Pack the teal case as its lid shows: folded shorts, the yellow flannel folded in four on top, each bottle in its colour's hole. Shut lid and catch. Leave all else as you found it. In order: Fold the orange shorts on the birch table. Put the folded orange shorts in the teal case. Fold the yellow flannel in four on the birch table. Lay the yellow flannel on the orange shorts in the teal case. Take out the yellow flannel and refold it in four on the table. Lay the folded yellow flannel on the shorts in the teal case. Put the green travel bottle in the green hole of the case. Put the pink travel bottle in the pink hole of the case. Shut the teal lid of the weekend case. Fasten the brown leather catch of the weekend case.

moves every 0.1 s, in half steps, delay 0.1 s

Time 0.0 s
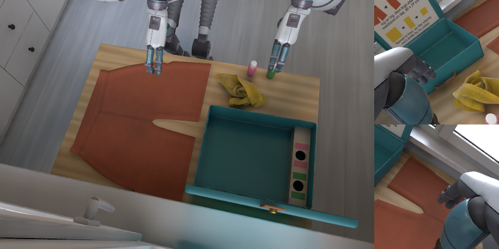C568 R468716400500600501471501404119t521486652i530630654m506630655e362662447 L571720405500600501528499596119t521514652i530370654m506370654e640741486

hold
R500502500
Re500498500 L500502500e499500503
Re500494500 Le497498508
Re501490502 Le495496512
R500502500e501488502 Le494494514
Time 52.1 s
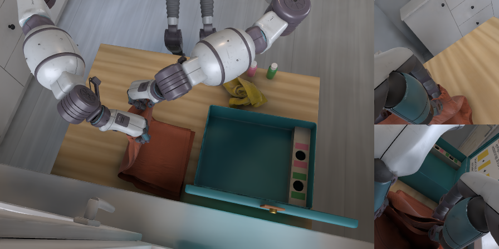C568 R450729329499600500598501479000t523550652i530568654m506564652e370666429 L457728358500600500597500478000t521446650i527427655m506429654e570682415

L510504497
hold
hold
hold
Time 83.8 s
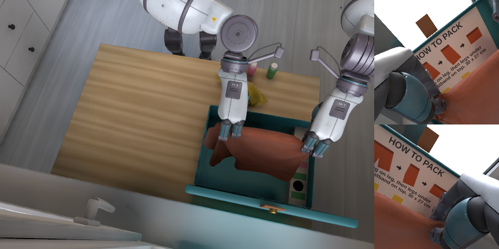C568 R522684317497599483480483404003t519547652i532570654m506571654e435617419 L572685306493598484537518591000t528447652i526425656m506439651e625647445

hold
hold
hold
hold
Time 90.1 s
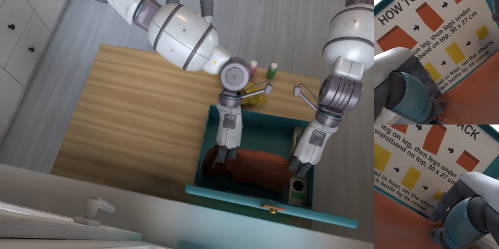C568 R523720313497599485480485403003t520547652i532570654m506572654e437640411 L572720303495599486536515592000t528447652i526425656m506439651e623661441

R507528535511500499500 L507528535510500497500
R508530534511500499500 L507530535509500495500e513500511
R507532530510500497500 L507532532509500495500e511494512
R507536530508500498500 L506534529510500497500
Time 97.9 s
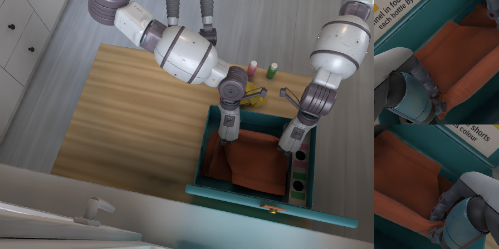C568 R529757343505597524480525405003t520547652i532569653m506571654e436659409 L577757333509597523536475590000t528447652i526425656m506439651e626667444

R507528530514500497500i497481492e500516500 L507528532513500495500
R507528530514500497500 L507528530512500494500
R505522522510500497500 L506524524511500495500
R502518517508500498500m501489496 L503516514507500496500
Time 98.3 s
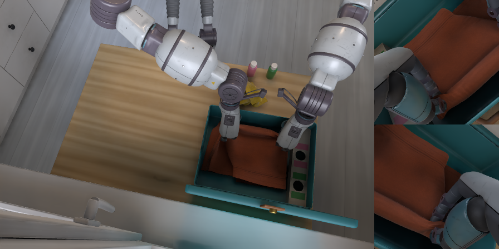C568 R531763349507594533481534408003t519547652i529569653m506571653e436663409 L579763340512594531535466588000t528447652i526426656m506439651e626668444

R500510509t507531487i500480492 L502508508
hold
Rm500488495
Rt506533486
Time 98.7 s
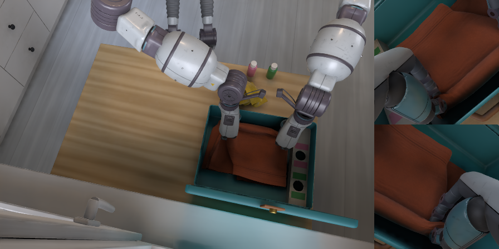C568 R531764351507593535481536409003t519546652i531568654m506571654e435665409 L579764341513593533534464587000t528447652i526426656m506439651e626668444

Ri498480491 L500502500
hold
hold
R499500498497500499500 L501500497
R499500494496500500500 L499502494498500501500e497494499
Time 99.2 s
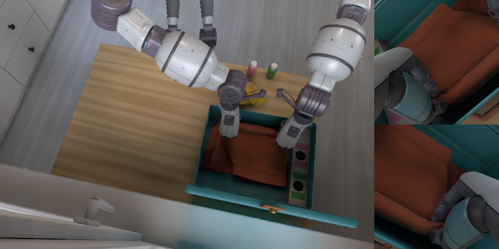C568 R531764351507593536481536409003t519546652i530569654m505570654e435665409 L579764341513593533534464587000t528447652i526426656m506439651e626669444

R497502490492500502500 L497504490495500503500
R497502486492500502500 L497504486491500505500
R497504486490500503500m501488495 L497506486491500505500
R496504484490500503500 L497504486490500503500
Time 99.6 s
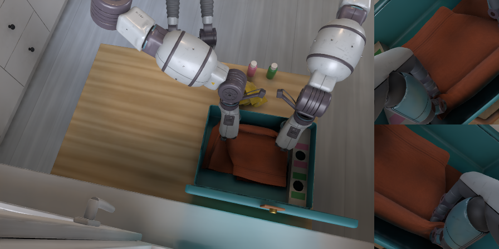C568 R530765349507595532481532407003t519546652i530569654m505570654e436664409 L578765339512594531535467588000t528447652i526426656m506439651e626668444

R496504488492500502500 L498504487492500502500
R495502491494500501500 L498504492
L499502494498500501500
L498502496498500501500
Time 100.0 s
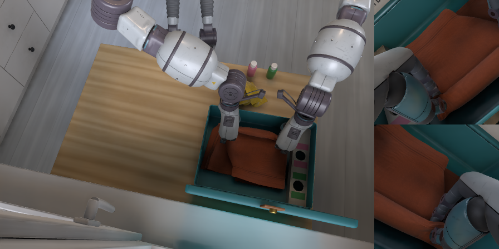C568 R530765346505596526480526406003t519546652i530569654m505570654e436664409 L578765337510596525536473589000t528447652i526426656m506439651e626669445

hold
hold
hold
hold
R499502498
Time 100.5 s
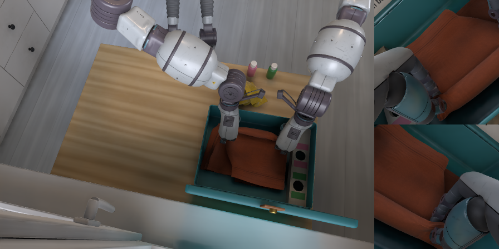C568 R530765346505597525480526405003t519546652i530569654m505570654e436664409 L578765336509596525536474590000t528447652i526426656m506439651e626670445

R498504496
hold
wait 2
Rt506529488i500483492m501491495 Lt498476489i503526489m500501499
Rt504511495i500497497m501501498 Lt496494496i503511495m500490502
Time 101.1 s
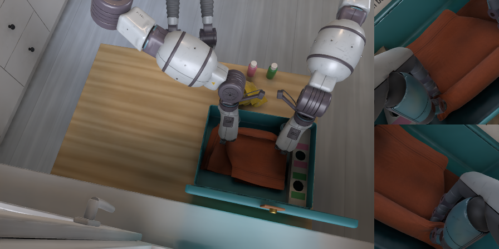C568 R529766346505597525480526405003t519546652i530569654m505570654e436664409 L578765336509596525536474590000t528447652i526426656m506439651e626670445

Rt503490500i500513500m500513500 Lt494516501i502492499m500480503
Rt502482501i499518501m500516501 Lt492524502i500487499m500482502
Rt502479502i499518501m500516501 L500502500t494526502i500485499m500479502
Ri500511501m500508500 Lt496520501i500490500m500489501
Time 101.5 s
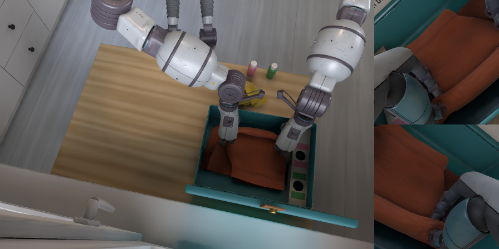C568 R529766346505597525480526405020t521540652i530579654m506581654e436664409 L578766336509596525536474590017t524459652i530421655m506422653e626670445

Rt500495500i500503500m500502500 Lt499506500i500495500m500494501
Rt500501500i500499500 Lt500499500
Lt501496500
hold
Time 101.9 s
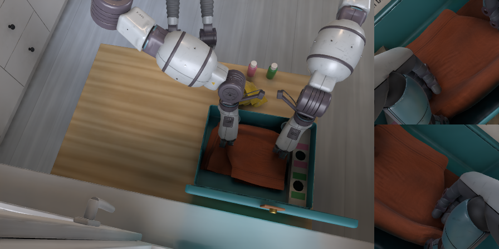C568 R529766346505597525480526405040t522527653i530588654m506588655e436664409 L578766336509596525536474590041t521473653i530411655m506412655e626670445

hold
Lt500499500
hold
hold
Li501500500
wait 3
Li499500500
hold
hold
R502488499498500501500 L499486498498500501500
R502472499496500500500e496478500 L499472498496500502500
R500450500494498501500e496458500 L501450497492500502500
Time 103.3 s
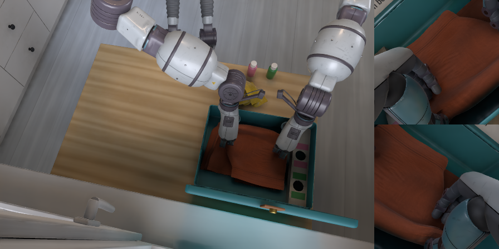C568 R529765346505597525480525405040t522528653i530588654m506588655e436664409 L578765336509597524536474590040t521472653i530412654m506412655e627670445

R499436503492498502500 L501440502492500502500i500501500
R501430506490500503500 L502428504490500503500e524468526
R502432508490500503500 L500432509489500505500e526468529
R503432510488500504500 L503432510488500506500e532474535
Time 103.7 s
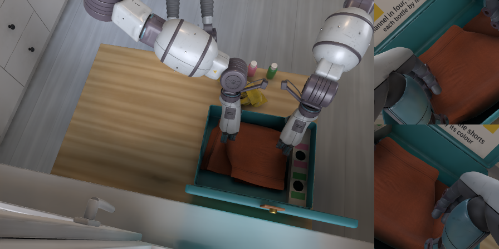C568 R529752346504598518481519404040t522528653i530588654m506588655e434655409 L578752336508598518536481591039t521472653i530413654m506412655e630665449

R504432512487500502500 L504434512488500506500
R498440523487496502500 L506438521489502505500
R491438527487490502500t500499500i500501500e470446511 L509436527489504505500t500501500i500499500m500499500
R476450537490488503500e457448513 L512450537491504505500
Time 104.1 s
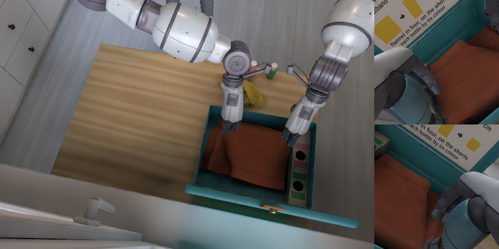C568 R530739349502600509482509402040t522528653i530588654m506588655e431645410 L579738339504600509537490592039t521472653i530413654m506412655e637661457

R467458541492488502500m500501500e451454514 L515460542493504504500i500498500
R458474546494488501500e442468514 L517474547495502503500
R457478547496488502500t500499500i500501500m500502500e438470516 L517478547495502503500t500501500m500499500
R455482548496490502500e441472517 L517482547495504503500
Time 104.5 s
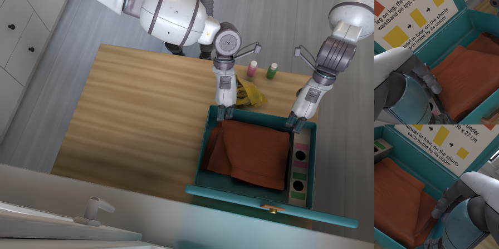C568 R523731357501600503491503400041t522527653i530589654m506589655e421636413 L582731347502600503539496592041t521473653i530411654m506411655e644659467

R455488548496492502500t500499500i500501500 L517486545496504502500i500499500m500499500
R462496540498492501500 L516496539499502503500
R472496528498494501500 L512496528499502503500
R485500514 L507500514
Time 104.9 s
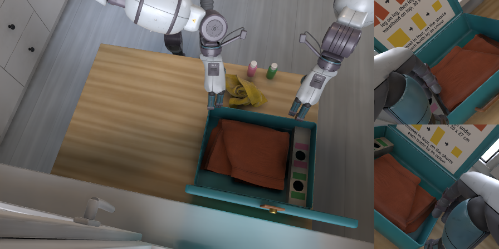C568 R514728366500600500497500400043t521526653i530590655m506590655e410632416 L585728356500600500541500591043t521473653i530410654m506410655e650659478

L502500504500500500500
hold
hold
hold
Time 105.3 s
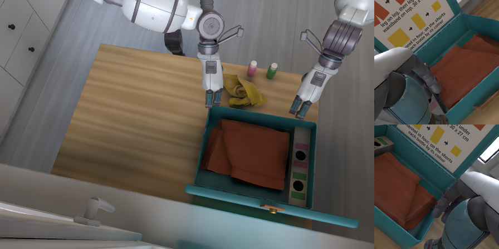C568 R513728367500600500498500400043t521526653i530590655m506590655e407631417 L585728357500600500542500591043t521473653i530410655m506410655e651659480

hold
R500498500
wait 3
R511500490 L500502487
R519500477500498500500 L498502470500502500500
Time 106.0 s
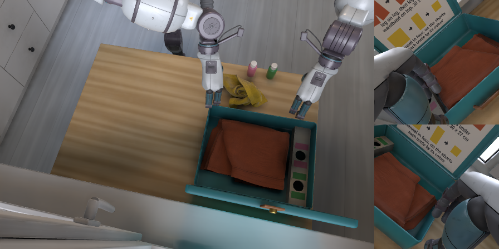C568 R513728367500600500498500400043t521526653i530590655m506590655e407631417 L585728357500600500542500591043t521473653i530410655m506410655e651659480

R532504461500494500500e529504492 L493504452
R539508449500494500500e539510489 L491508439500504500500
R542512442499494498500e543516487 L490512433500504500500
R542516442499494498500i500499500m500499500 L490514433500504500500i500501500
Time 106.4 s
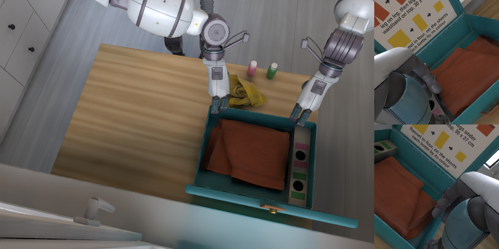C568 R517728361499600500500500400043t521526653i530590655m506590655e413632415 L584729350500600500543500590043t521473653i530410655m506410655e647659472

R540514441499492498500 L488514437498504501500
R536518443500492500500t500501500 L488520441m500501500e466508448
R535522441499492498500e538528487 L489522443499504498500e464508447
R533526442499492498500 L487524444499504498500t500499500e462512448
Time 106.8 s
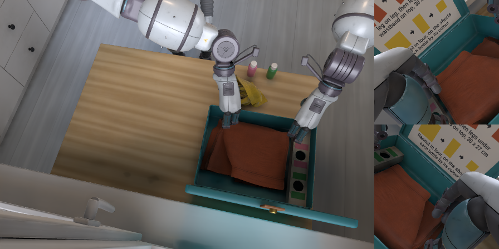C568 R527732348500600501506501400042t521526653i530589654m506589655e422638412 L582732335499600500546500589043t521474653i530411654m506410655e640661461

R530526440497494499500 L484526447497504499500i500501500e465512457
R525538444498494501500 L486540455500504500500m500501500
R523536443497496499500i500499500m500499500 L487538457498504501500
R521546449499496498500t500501500 L488548463499504498500t500499500i500501500
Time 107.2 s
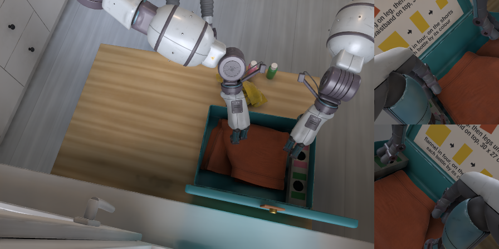C568 R533738336500600501510501401041t522527653i530589654m506589655e431645411 L579738325500600500549500587041t521473653i530411654m506411655e632664451

R516550452 L487550466499504498500
R516554456497496499500e538544496 L487552471
R509560466497496499500 L491560478500504500500
R506566477 L494562483e477530481
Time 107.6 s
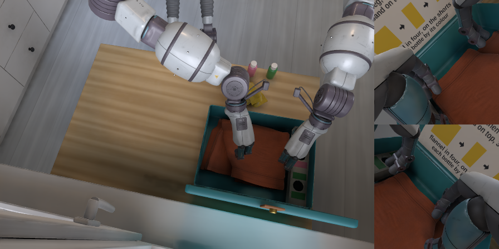C568 R537747326500600501513501401040t522528653i530588654m506588655e439655409 L576748318500600501551499586040t521472653i530412654m506412655e626670444

R502570486 L497568490497502499500e482530487
R501570493 L497566495e486530491
R499558498 L500554500e491528496
R497544499 L503540501500500500500e493520495
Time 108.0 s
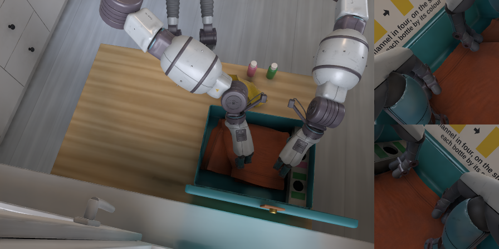C568 R538761323500600500514500401040t522528653i530588654m506588655e444664409 L575761315500600500552500585039t521472653i530412654m506412655e621677441

R500520500 L500520500
R500506500500498500500
hold
hold
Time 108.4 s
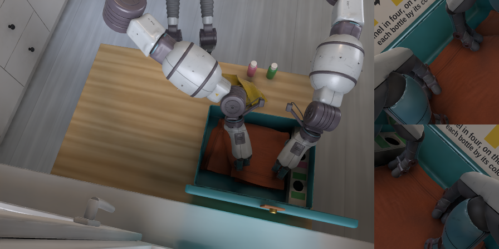C568 R538767323500600500514500401040t522528653i530588654m506588655e444668409 L575767315500600500552500585039t521472653i530412654m506412655e620679440

hold
R500502500
L500502500
R500502500 L500502500
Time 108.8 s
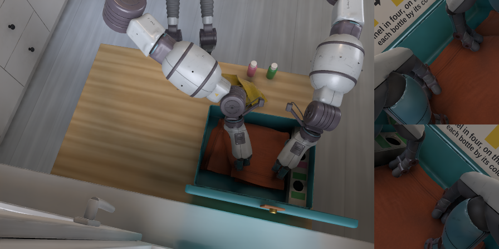C568 R538767323500600500515500401040t522528653i530588654m506588655e444668409 L576767315500600500552500585039t521472653i530412654m506412655e620679440

R500502500 L500504500
R500504500
L500504500
R500504500
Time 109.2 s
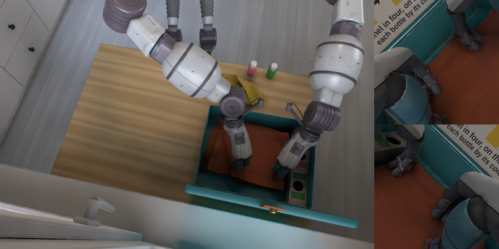C568 R538767323500600500515500401040t522528653i530588654m506588655e444669409 L575767315500600500552500585039t521472653i530412654m506412655e620680440

L500504500
R500504500 Lt501500500
L500504500
hold
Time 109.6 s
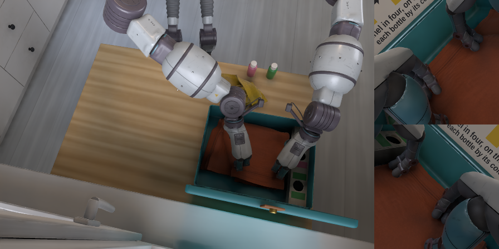C568 R538768323500600500515500401040t522528653i530588654m506588655e444669409 L575768315500600500552500585039t521472653i530412654m506412655e620680440

R500502500 L500504500
R500504500
hold
hold
R500502500 L500504500
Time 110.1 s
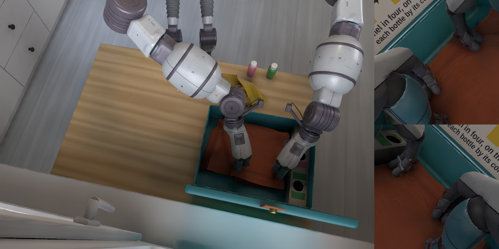C568 R538768323500600500515500401040t522528653i530588654m506588655e444669409 L575768315500600500552500585039t521472653i530412654m506412655e620680440

R500504500 Lt500499500
L500502500
R500502500
Rt499500500
Rm500499500 Li501500501
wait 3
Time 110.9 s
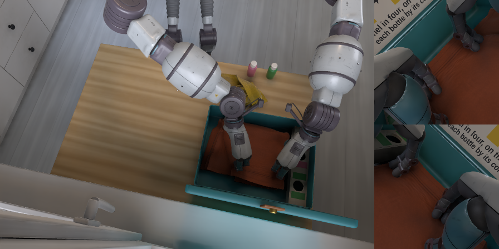C568 R538769323500600500515500401039t521528653i530588654m506588655e444669409 L575768315500600500552500585039t521472653i530412655m506412655e620680440

R500500496 L499502498
R499500494 L500500496t501500500i500499500
R497500490 L498500492i500499499
R497500486t500500499m500501500 L496500488
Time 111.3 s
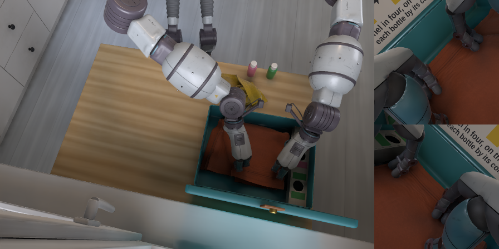C568 R538768322500600500515500401039t521528653i530588654m506587654e445670409 L576768315500600500552500585039t521472653i530412655m506412655e620680440

R495500482 L494502485i499499499
R495500482 L496502484
R497502486 L496500484
R497500486 L496500484t500500499
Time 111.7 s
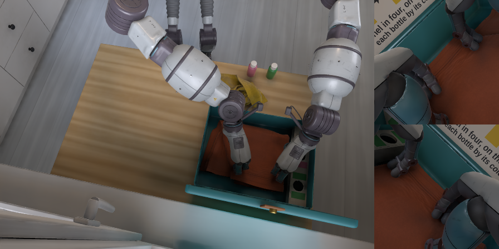C568 R537768320500600501515501401039t521528653i530588654m506588654e445671409 L575768312500600500552500585039t522472653i530412654m506412655e617681438

R498500487t500501500i500499500m500499500 L499500485
Rt501505500i500496500m500498500 L499502489
R500502496t501508499i500495499m500497499 Li500498501
Lt500496500i500501500m500502499
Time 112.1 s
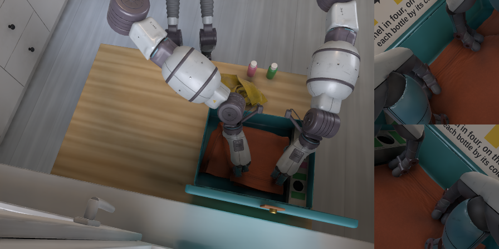C568 R537768317500600501515501401038t521529653i530586654m506587654e446672410 L574768310500600500552500585039t522472653i529412654m506412655e615682436

Rt500503500m500498500 Lt500492499i500504499m500503499
Rt500499500 Lt500489499i500507499m500504499
Rt499498501i500501501 Lt500492499
Lt500497500i500502500m500502500
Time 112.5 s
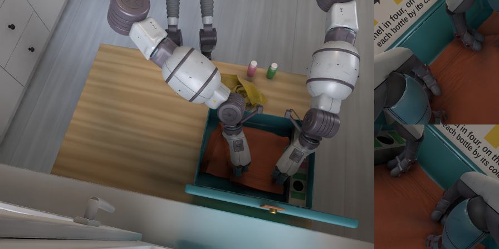C568 R537768317500600500515500401030t522534652i530583654m506584654e446672410 L574768309500600500552500585028t522464652i529416654m506415654e615682436

R500502500t500498501 Lt500501500m500502500
Rt500499500i500499500 Lt500502501
Rm500499500 Lt500503501i500499501
Lm500500501
Lm500500501
Lm500501500
R501502502 L501500502m500501500
R501502506 L501500506
R501502511 L503500510
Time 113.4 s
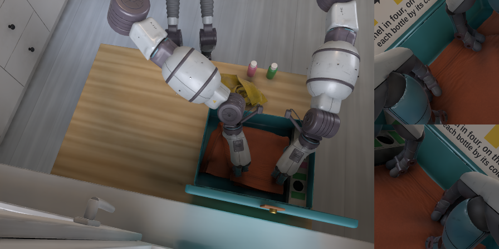C568 R537768317500600500515500401031t522532653i530583654m506583654e446672410 L574768310500600500552500585028t522465653i529416655m506418654e615682436

R504500516 L504500516
R506500520e497486499 L504500521t500501500
R505500522 L505502522
R504500521 L504500521
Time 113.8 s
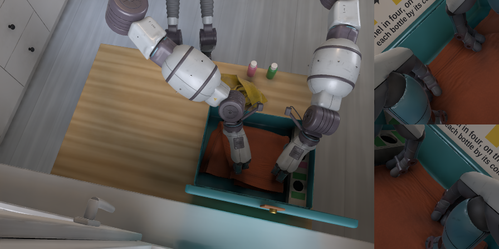C568 R537769320500600500515500401031t522532653i530583654m506583654e445671409 L575768312500600500552500585028t522465653i529416655m506418654e618681438

R505502522 L504502521
R505502518 L505500518e515490512
R503502514 L503502514e511490508
R502502508 L502500508
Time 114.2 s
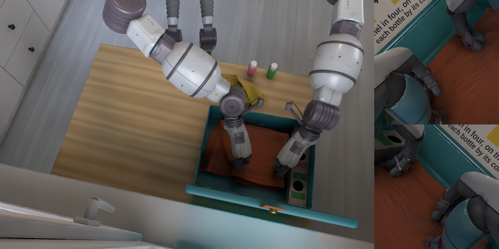C568 R538768324500600500515500401031t522532653i530583654m506583654e444669409 L576768317500600500552500585028t522466653i529416655m506418654e622680442

R500502504
hold
hold
hold
